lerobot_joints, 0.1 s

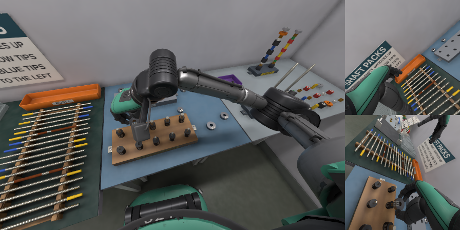R joints 73 30 -65 127 58 -78 13, 387 61 104, 15 -4 -99, 31 95 1, 27, tips 15 24 125, 24 66 125, 6 65 126, -10 42 56, -22 42 51. L joints 18 66 36 127 75 -104 22, 408 386 247, 0 0 -100, -100 0 0, 96, tips 15 12 123, 21 -106 124, 4 -106 125, -13 -107 122, -28 -104 102. Torso joints 186. Camera 165 -15 420, 57 -14 -81, -18 -98 4
{"right_j1.pos": 73.3, "right_j2.pos": 29.6, "right_j3.pos": -65.3, "right_j4.pos": 127.3, "right_j5.pos": 57.6, "right_j6.pos": -78.0, "right_j7.pos": 13.3, "right_grip.pos": 28, "right_thumb_x.pos": 14.6, "right_thumb_y.pos": 24.0, "right_thumb_z.pos": 124.5, "right_index_x.pos": 24.1, "right_index_y.pos": 66.4, "right_index_z.pos": 125.3, "right_middle_x.pos": 6.2, "right_middle_y.pos": 65.0, "right_middle_z.pos": 125.5, "right_ring_x.pos": -9.8, "right_ring_y.pos": 42.0, "right_ring_z.pos": 56.2, "right_little_x.pos": -21.7, "right_little_y.pos": 41.5, "right_little_z.pos": 51.3, "left_j1.pos": 17.7, "left_j2.pos": 66.3, "left_j3.pos": 35.6, "left_j4.pos": 127.2, "left_j5.pos": 75.1, "left_j6.pos": -104.0, "left_j7.pos": 22.3, "left_grip.pos": 100, "left_thumb_x.pos": 15.1, "left_thumb_y.pos": 12.0, "left_thumb_z.pos": 123.1, "left_index_x.pos": 21.1, "left_index_y.pos": -105.7, "left_index_z.pos": 124.2, "left_middle_x.pos": 4.0, "left_middle_y.pos": -106.2, "left_middle_z.pos": 125.3, "left_ring_x.pos": -12.6, "left_ring_y.pos": -106.9, "left_ring_z.pos": 121.5, "left_little_x.pos": -28.1, "left_little_y.pos": -104.4, "left_little_z.pos": 102.2, "t1.pos": 185.6}

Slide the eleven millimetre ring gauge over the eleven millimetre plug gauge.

{"right_j1.pos": 72.8, "right_j2.pos": 29.6, "right_j3.pos": -65.6, "right_j4.pos": 127.5, "right_j5.pos": 57.2, "right_j6.pos": -77.8, "right_j7.pos": 13.7, "right_grip.pos": 12, "right_thumb_x.pos": 15.9, "right_thumb_y.pos": 37.0, "right_thumb_z.pos": 121.3, "right_index_x.pos": 23.1, "right_index_y.pos": 59.8, "right_index_z.pos": 123.6, "right_middle_x.pos": 6.0, "right_middle_y.pos": 59.0, "right_middle_z.pos": 123.5, "right_ring_x.pos": -9.9, "right_ring_y.pos": 42.2, "right_ring_z.pos": 55.9, "right_little_x.pos": -21.3, "right_little_y.pos": 41.5, "right_little_z.pos": 51.3, "left_j1.pos": 17.7, "left_j2.pos": 66.2, "left_j3.pos": 35.6, "left_j4.pos": 127.2, "left_j5.pos": 75.1, "left_j6.pos": -104.1, "left_j7.pos": 22.3, "left_grip.pos": 100, "left_thumb_x.pos": 15.0, "left_thumb_y.pos": 12.0, "left_thumb_z.pos": 123.1, "left_index_x.pos": 21.1, "left_index_y.pos": -105.6, "left_index_z.pos": 124.2, "left_middle_x.pos": 3.9, "left_middle_y.pos": -106.2, "left_middle_z.pos": 125.3, "left_ring_x.pos": -12.6, "left_ring_y.pos": -106.9, "left_ring_z.pos": 121.5, "left_little_x.pos": -28.2, "left_little_y.pos": -104.4, "left_little_z.pos": 102.2, "t1.pos": 185.6}
